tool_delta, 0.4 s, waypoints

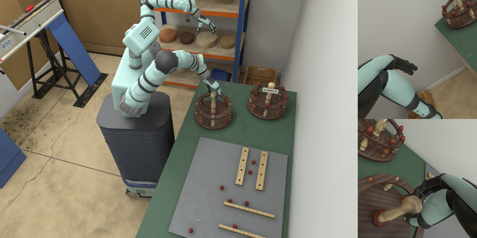R 105 969 1010, -1 100 0, 78 1 -62, 28, tips 12 19 104, 20 60 105, 5 59 105. L 92 867 1439, 0 100 0, -99 0 10, 81, tips 13 10 103, 18 -89 104, 3 -90 105. Base. Camera 2014, -6 75 66, 100 8 0

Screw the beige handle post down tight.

R501500499499500533485t504516496i499493499m500495498 L500500500500500500500 B500500500
